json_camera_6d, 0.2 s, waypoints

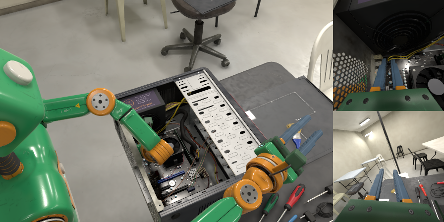R 297 35 632, 73 -50 46, 59 80 -8, 27. L -93 115 1027, -34 2 94, 91 -25 34, 12. Camera 908, 0 -64 -77
{"right": {"position": [0.297, 0.035, 0.632], "rotation": [0.331, -0.331, -0.884, 0.595, 0.800, -0.077], "gripper": 0.027}, "left": {"position": [-0.093, 0.115, 1.027], "rotation": [-0.239, -0.969, -0.061, 0.909, -0.246, 0.337], "gripper": 0.012}}

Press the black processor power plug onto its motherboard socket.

{"right": {"position": [0.298, 0.035, 0.632], "rotation": [0.334, -0.338, -0.880, 0.601, 0.795, -0.077], "gripper": 0.026}, "left": {"position": [-0.094, 0.119, 1.031], "rotation": [-0.235, -0.970, -0.054, 0.909, -0.239, 0.341], "gripper": 0.009}}
